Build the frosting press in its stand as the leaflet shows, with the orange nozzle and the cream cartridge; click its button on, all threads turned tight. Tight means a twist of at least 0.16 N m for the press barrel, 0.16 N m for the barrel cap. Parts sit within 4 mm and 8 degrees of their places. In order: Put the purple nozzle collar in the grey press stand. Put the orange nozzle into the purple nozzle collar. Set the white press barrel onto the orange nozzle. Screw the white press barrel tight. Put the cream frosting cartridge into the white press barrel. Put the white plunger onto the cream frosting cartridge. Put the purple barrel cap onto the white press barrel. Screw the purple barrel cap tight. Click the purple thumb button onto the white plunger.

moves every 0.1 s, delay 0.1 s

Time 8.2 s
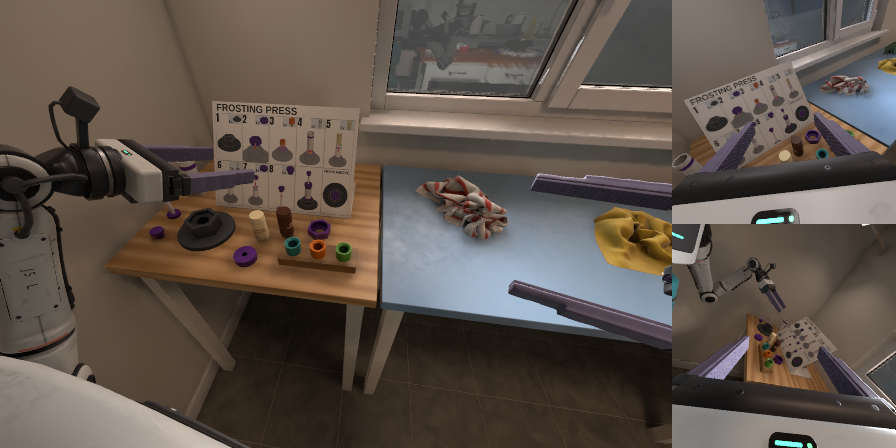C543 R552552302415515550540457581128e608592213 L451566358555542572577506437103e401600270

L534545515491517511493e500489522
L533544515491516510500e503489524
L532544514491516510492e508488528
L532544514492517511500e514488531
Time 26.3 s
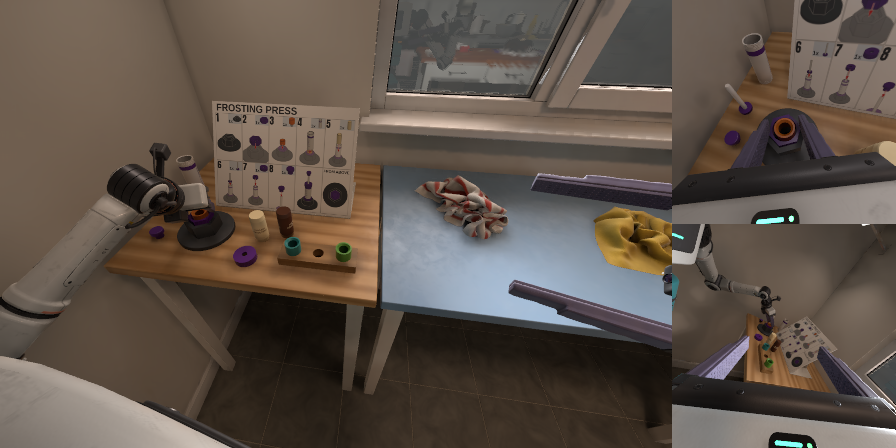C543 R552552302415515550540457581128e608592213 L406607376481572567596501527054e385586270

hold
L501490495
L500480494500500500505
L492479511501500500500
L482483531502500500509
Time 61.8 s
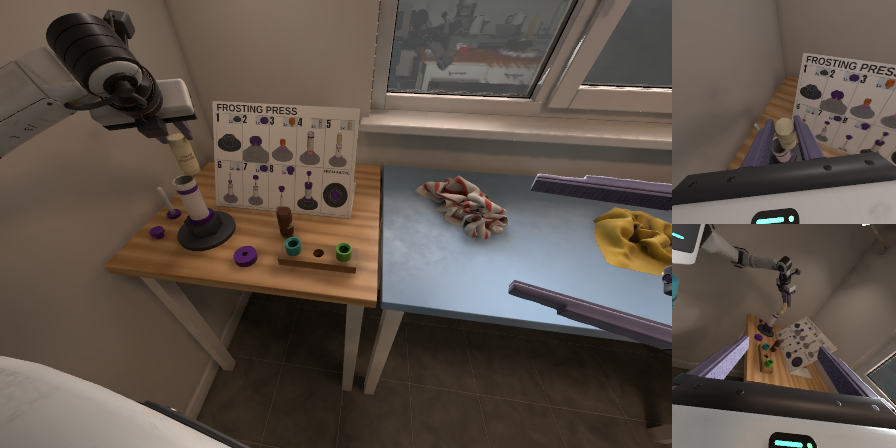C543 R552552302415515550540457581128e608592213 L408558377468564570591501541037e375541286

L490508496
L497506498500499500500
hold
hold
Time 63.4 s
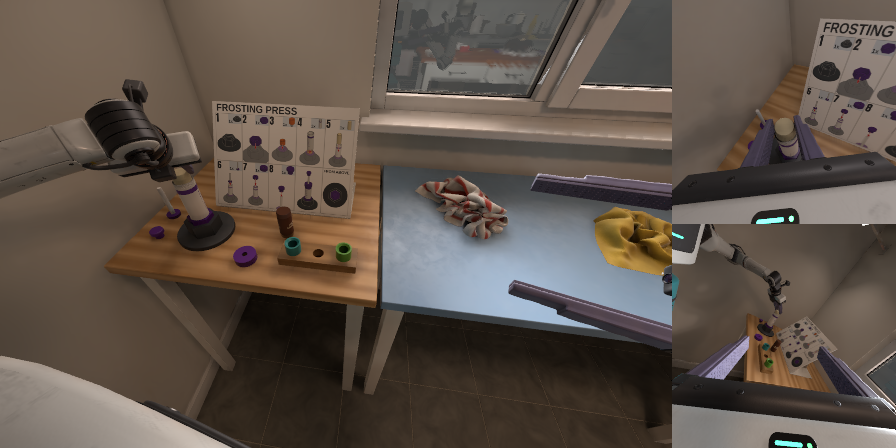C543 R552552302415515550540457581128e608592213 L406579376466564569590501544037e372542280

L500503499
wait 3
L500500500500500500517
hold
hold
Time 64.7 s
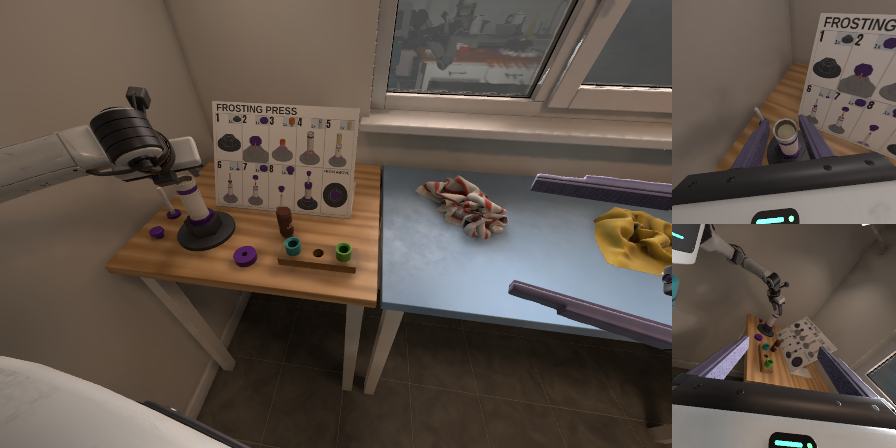C543 R552552302415515550540457581128e608592213 L406580376466564569590501543054e372542280

L500481492500501500496
L486478499500504500500
L470483510500508500500
L461497517500510500500
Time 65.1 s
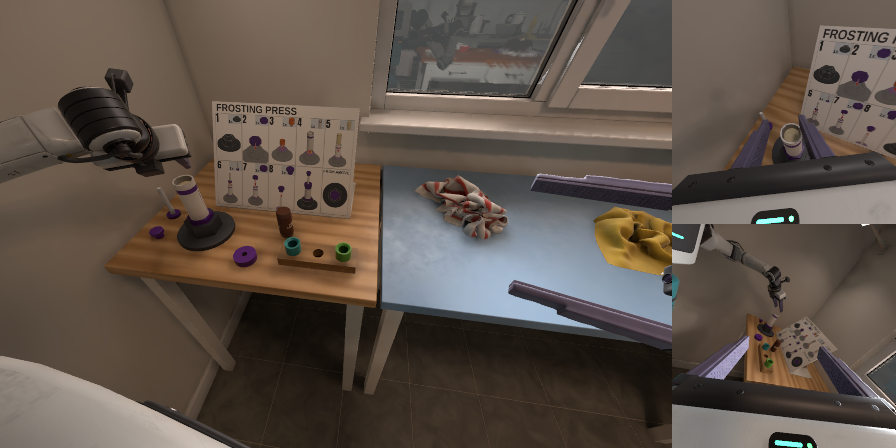C543 R552552302415515550540457581128e608592213 L399572376470564571593501538050e368537274

L459513519500512500496
L463527517500513499500
L468536514501512499496
L473540512501511500500
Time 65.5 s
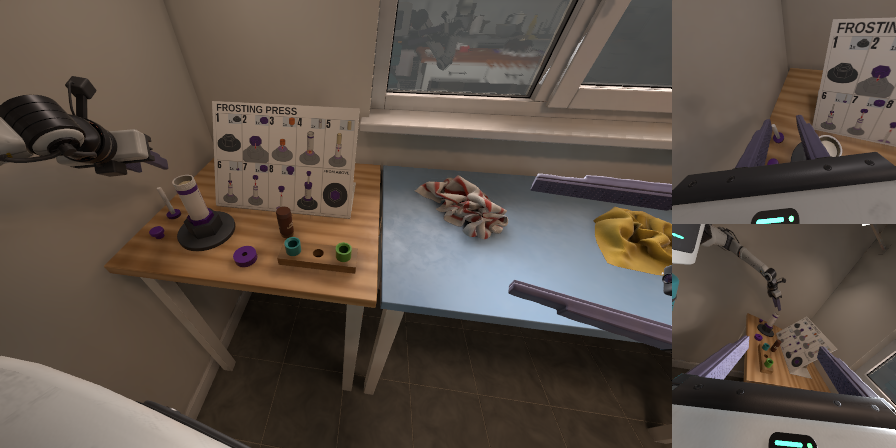C543 R552552302415515550540457581128e608592213 L383582383484564575598500521042e365531263

L478538510500510500496
L484529506500507500500
L491519504500504500500
L496509502
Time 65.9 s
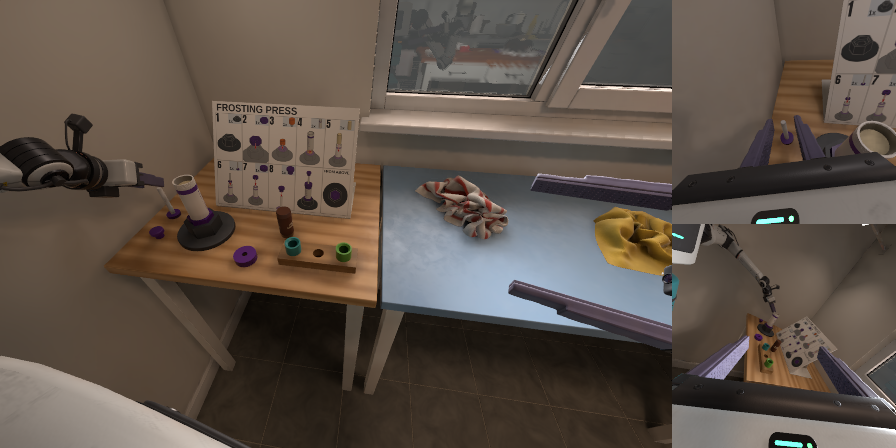C543 R552552302415515550540457581128e608592213 L376594386493564576600500510038e365531264

hold
hold
L500500500500500500497
L500500500500500500497
L500502500
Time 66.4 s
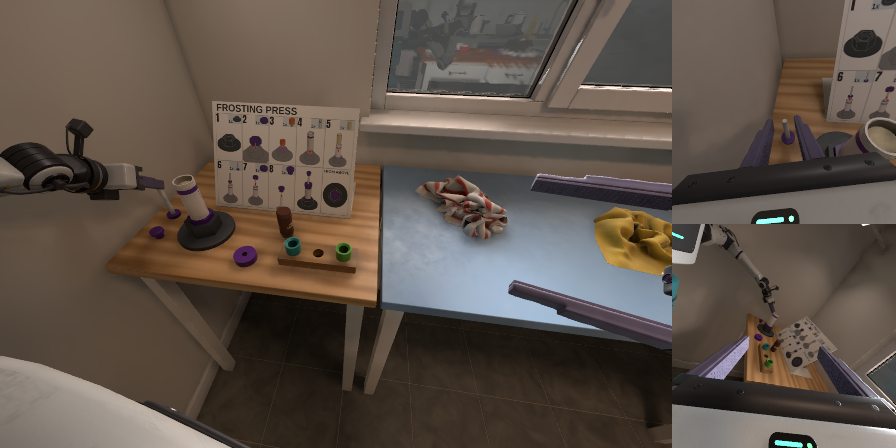C543 R552552302415515550540457581128e608592213 L375595386493564576600500509035e365531264

L501508503
L500514506500500500496
L499518508
L500519509500500500496
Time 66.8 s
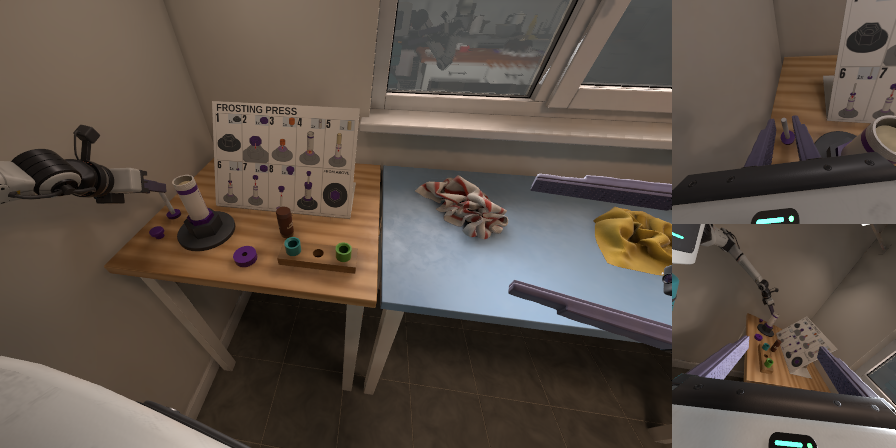C543 R552552302415515550540457581128e608592213 L375600388493564576600500509031e366534267

L500516507
L500513505500500500496
L499510504
L499508504
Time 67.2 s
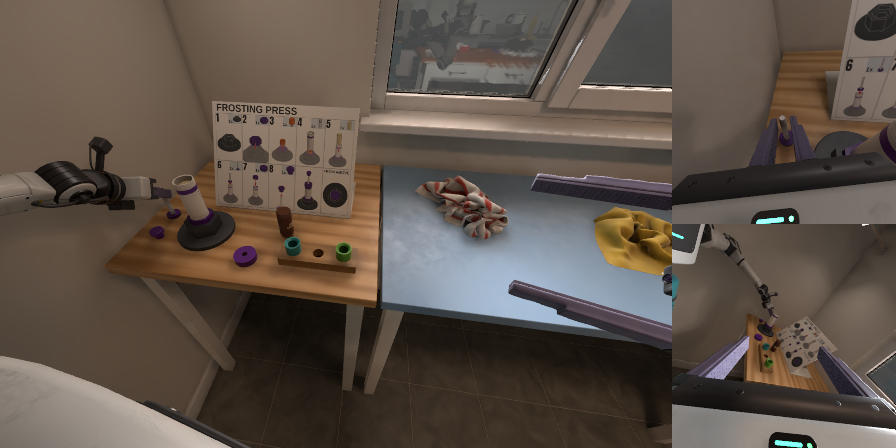C543 R552552302415515550540457581128e608592213 L375606391493564576600500509023e367537270

hold
L500501501
L500500500500500500494
hold
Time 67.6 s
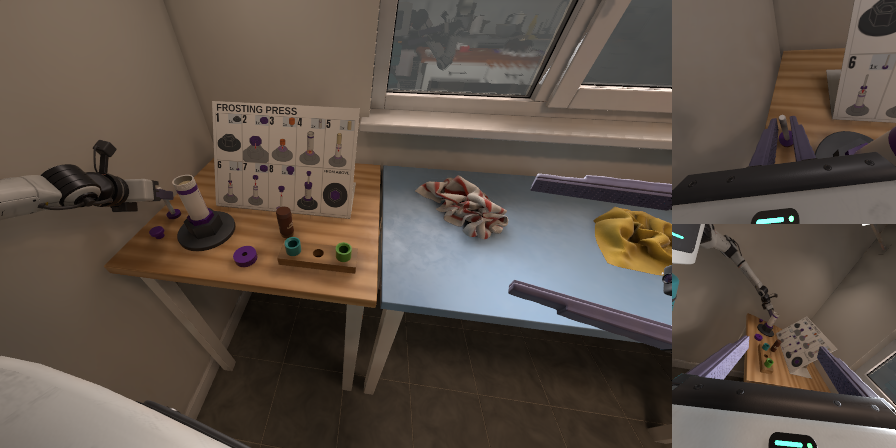C543 R552552302415515550540457581128e608592213 L375608392493564576600500509017e367538271

L500500500500500500494
hold
L500500500500500500496
hold
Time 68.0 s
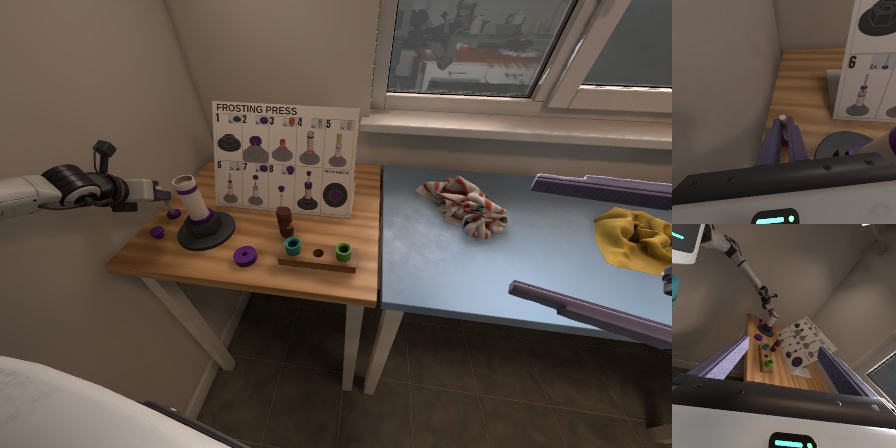C543 R552552302415515550540457581128e608592213 L375608392493564576600500509011e367538271

L500500500500500500496
L500500500500500500504
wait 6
L501489497500499500500
L503477494500498500500
L506465488500496500500
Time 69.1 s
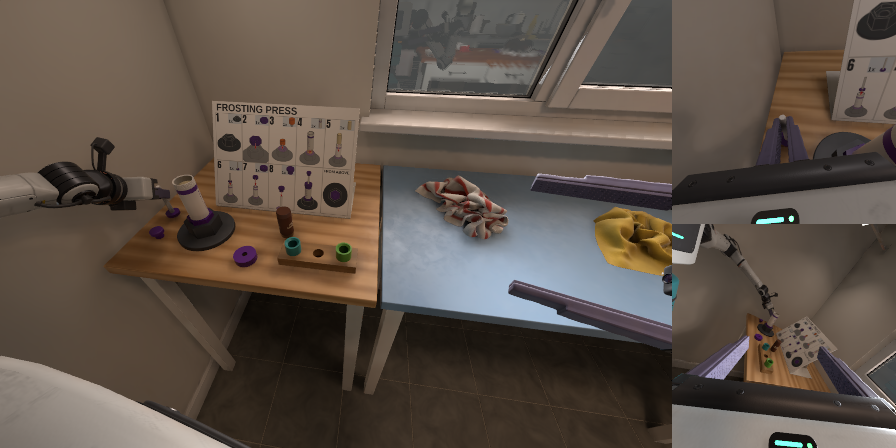C543 R552552302415515550540457581128e608592213 L376603390492564576599500511011e367536269

L508459483500494500500e494490483
L509455481500493500500e495491482
L510455480500493500500
L510455480500493500500
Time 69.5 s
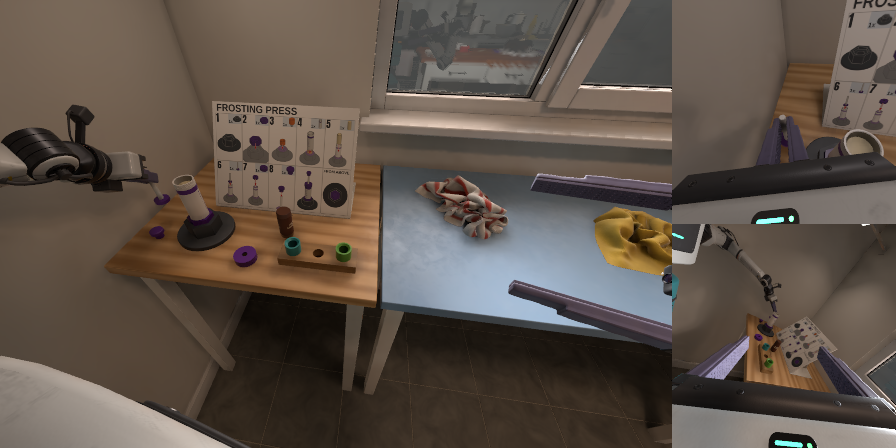C543 R552552302415515550540457581128e608592213 L380584382484564575598500521011e365531262

L512455481500492500500
L518457482499491500500
L524461485500491500500
L534473492500492500500
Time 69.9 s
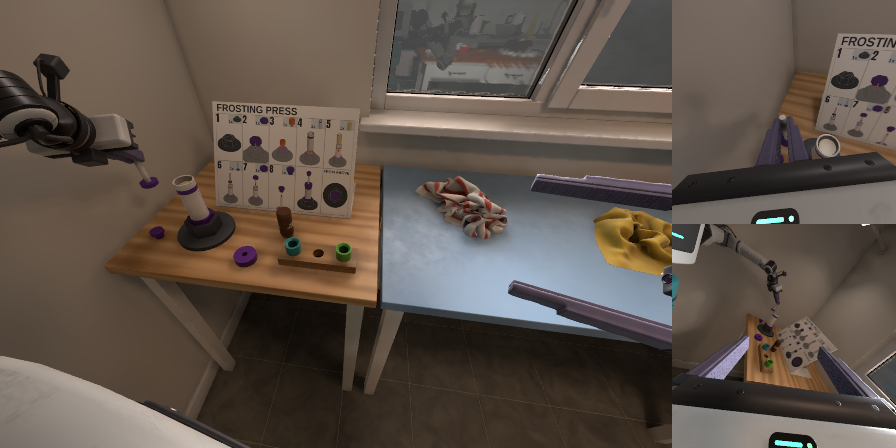C543 R552552302415515550540457581128e608592213 L387565375475564572594500533011e365531263

L541485499500492500500
L539494503500494500500
L532500504500495500500
L520505503
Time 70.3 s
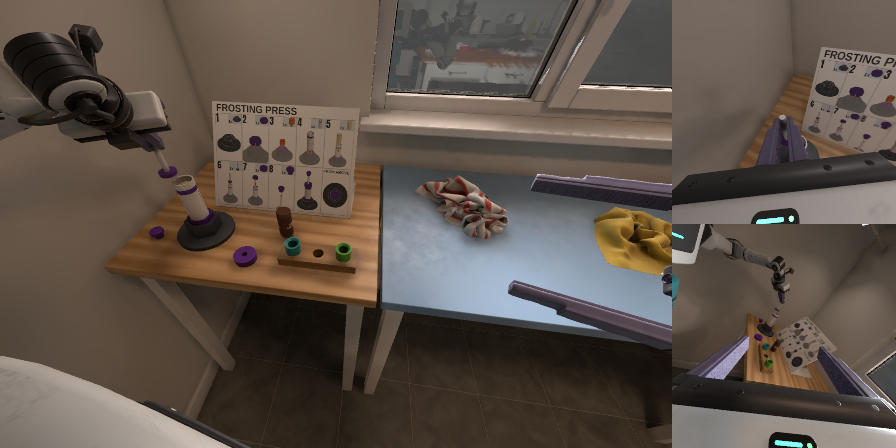C543 R552552302415515550540457581128e608592213 L403561375468564570591500542011e371540280

L509508501500499500500
L502506500
hold
L500501500
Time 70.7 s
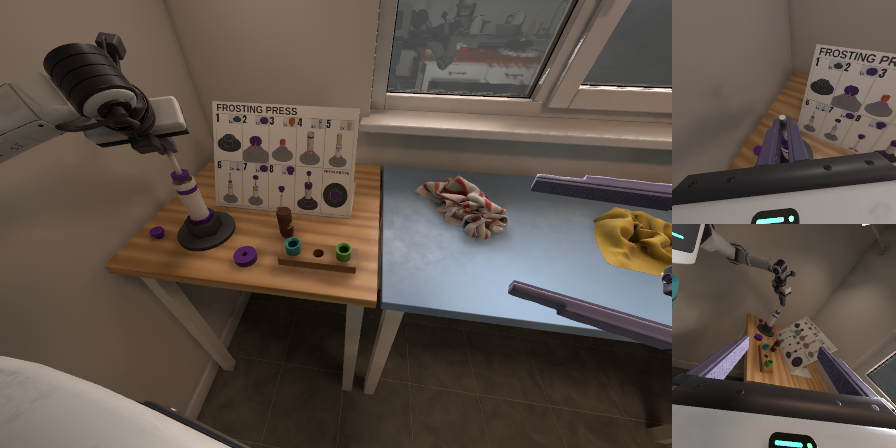C543 R552552302415515550540457581128e608592213 L406563375467564569590500543011e373541282

hold
hold
L500502500
L500504500
L500505500
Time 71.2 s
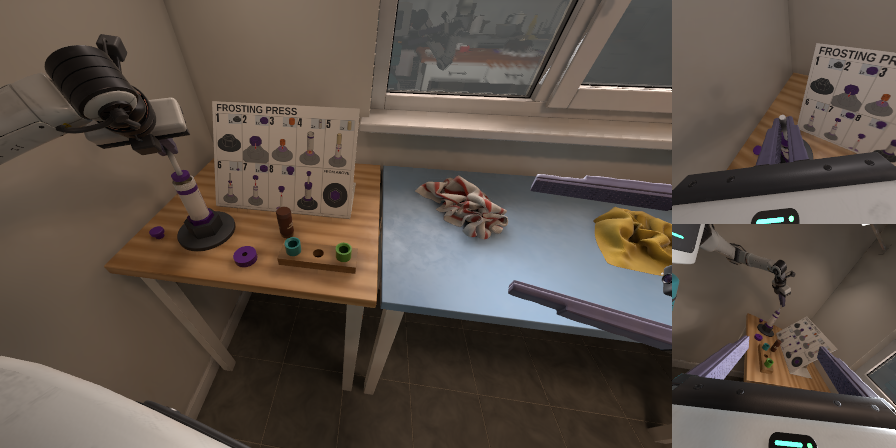C543 R552552302415515550540457581128e608592213 L406564375467564569590500543011e373541282

L500505500
L500505500
L500505500
L500506500
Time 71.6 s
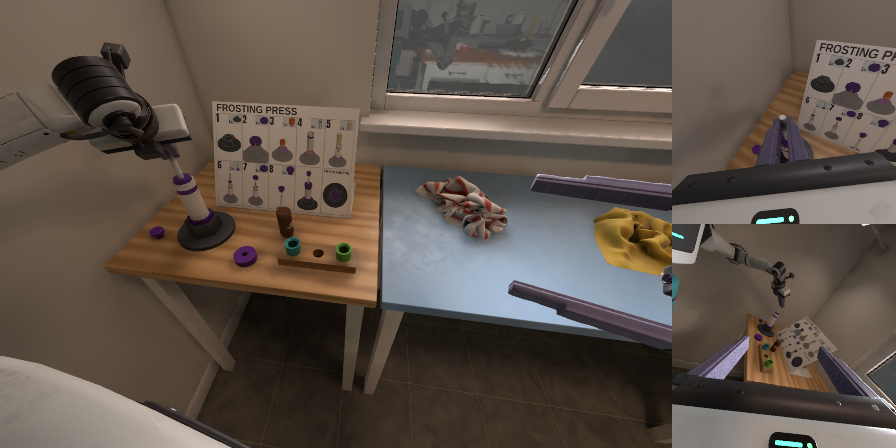C543 R552552302415515550540457581128e608592213 L406567375467564569590500543011e372541281

L500506500
L500505500
L500504500
hold
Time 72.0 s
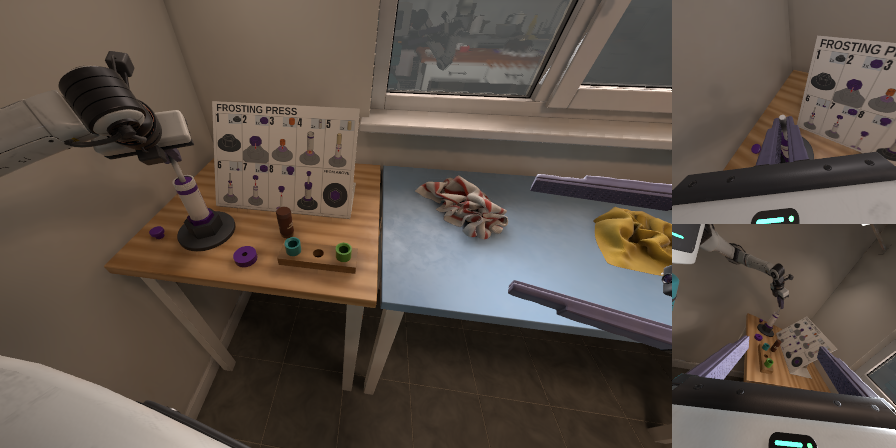C543 R552552302415515550540457581128e608592213 L406569375467564569590500543011e372541281

hold
L501501500500500499517
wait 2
L500501501
hold
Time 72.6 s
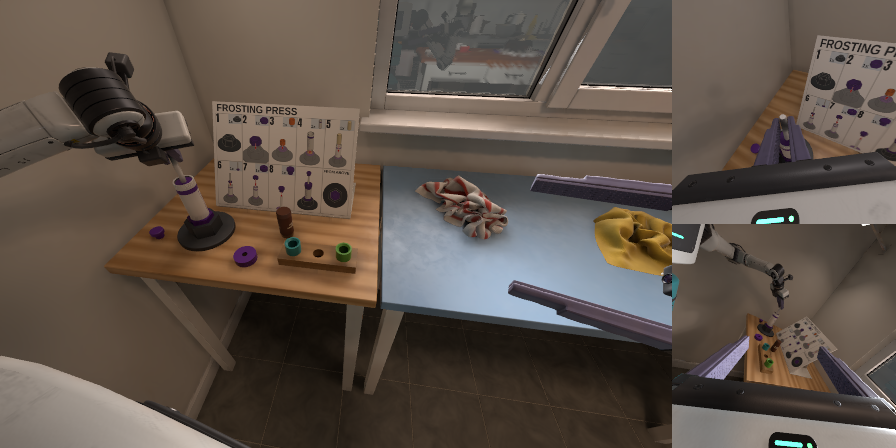C543 R552552302415515550540457581128e608592213 L406569375467564569590499543028e372541281

hold
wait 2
L503492493500500501504
L506484487500500501510
L509482483499500500500
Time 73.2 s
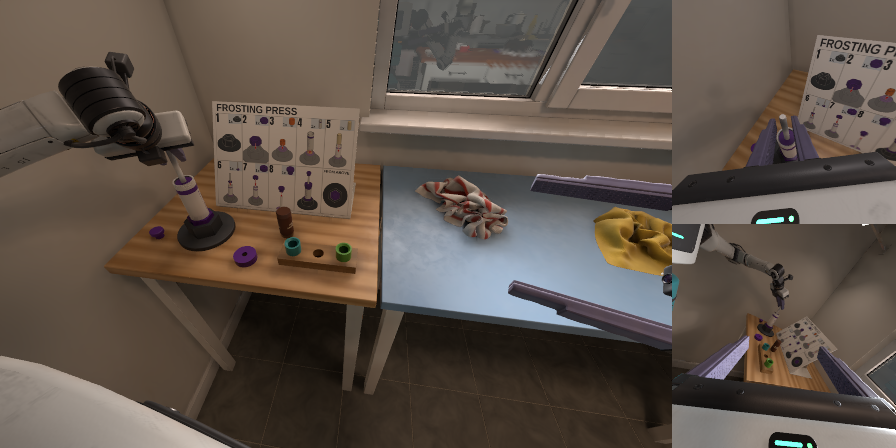C543 R552552302415515550540457581128e608592213 L407567373467564569590500543028e372541281

L512488481496500498516
L517511482490500496500
L522535484484500493508
L525547485480499491500
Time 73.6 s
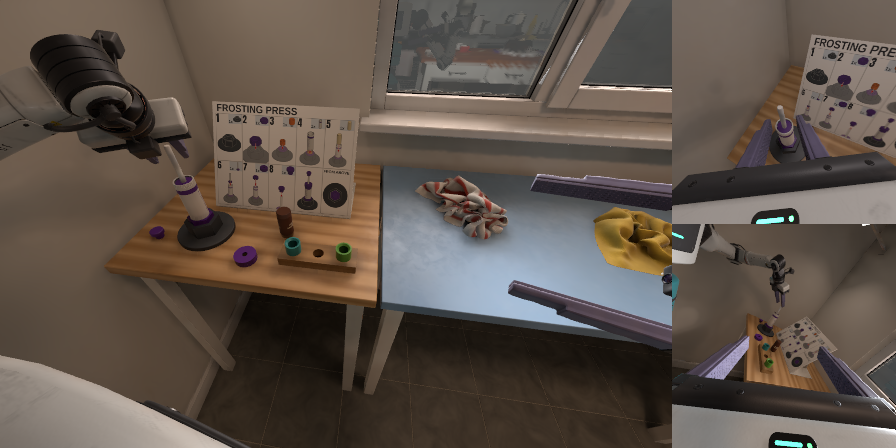C543 R552552302415515550540457581128e608592213 L413567366471572563591500542053e374542285

L527549484480499491509
L527549483480500491500
L527548483480500491508
L527547483480500490500e512511512
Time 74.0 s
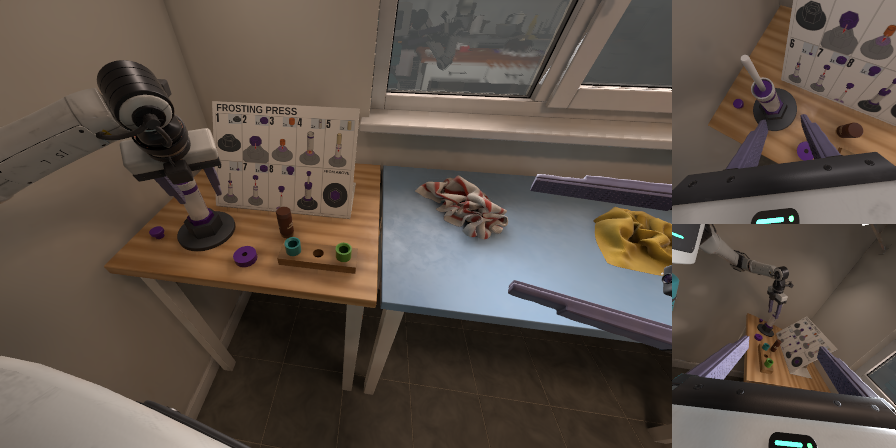C543 R552552302415515550540457581128e608592213 L425589359482591537590501543070e380548292

L527546483480500490506
L525542485482500491500
L522537486484500493503
L516527489488500495500
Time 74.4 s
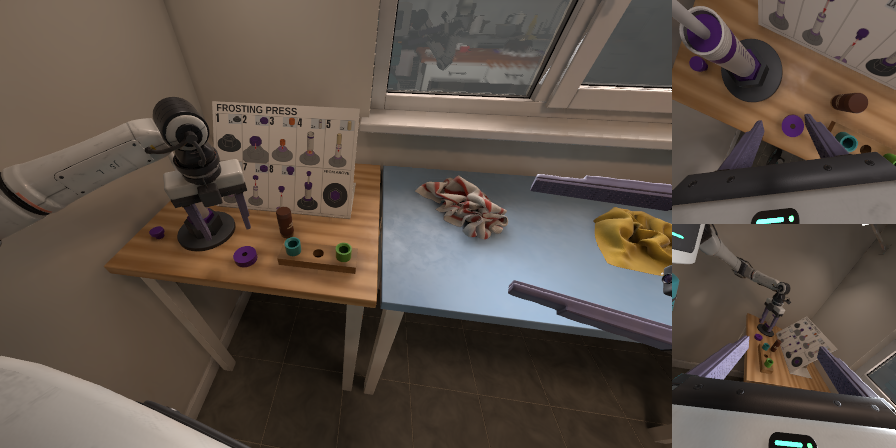C543 R552552302415515550540457581128e608592213 L436608352495599509590500543079e386554296

L510517493493500496500
L505508497497500498500
hold
hold
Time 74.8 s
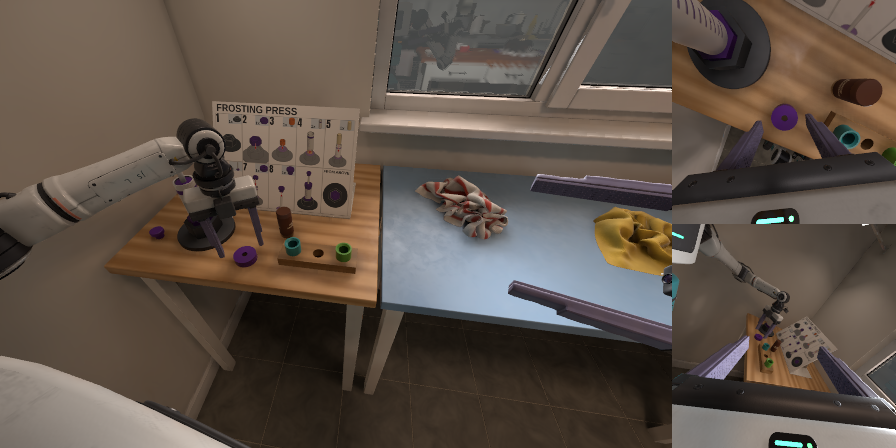C543 R552552302415515550540457581128e608592213 L441615349500600500590500543079e388557297

hold
hold
L499508501500500500496
L499515501500500499493
L500518500
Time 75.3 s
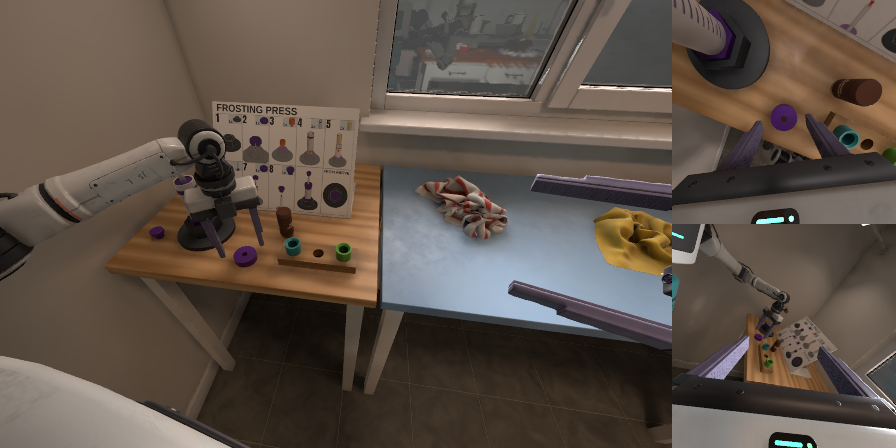C543 R552552302415515550540457581128e608592213 L440617350500600500590500543079e387557297

L499516500
L500513500501500500494
L500509501
L500505500
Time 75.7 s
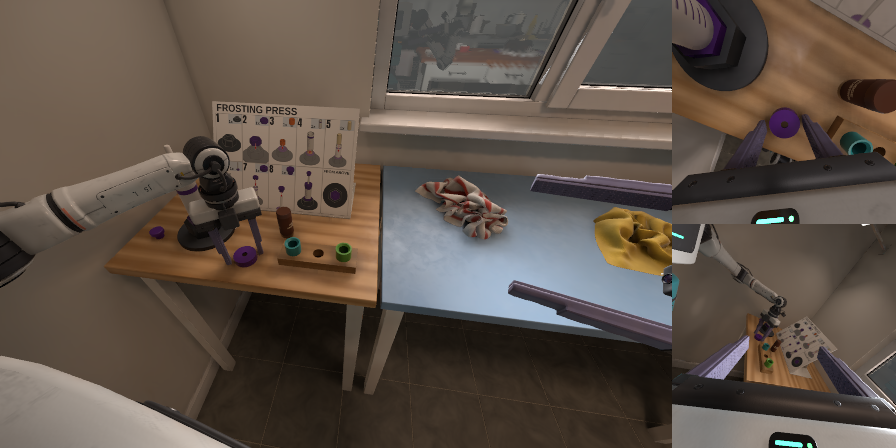C543 R552552302415515550540457581128e608592213 L440623350500600500590499543066e387559296

hold
hold
L500500500500500500493
hold
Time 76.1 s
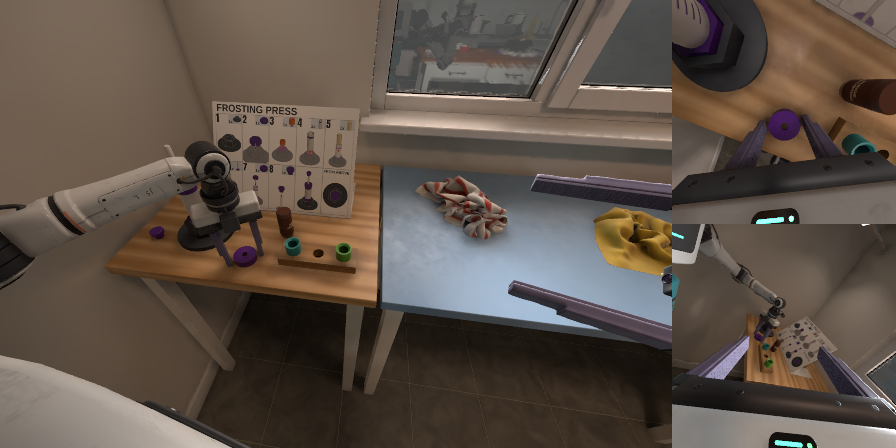C543 R552552302415515550540457581128e608592213 L440624350500600501590499543059e387559296

L500500500500500500493
hold
L500500500500500500493
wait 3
L498489500500497500500
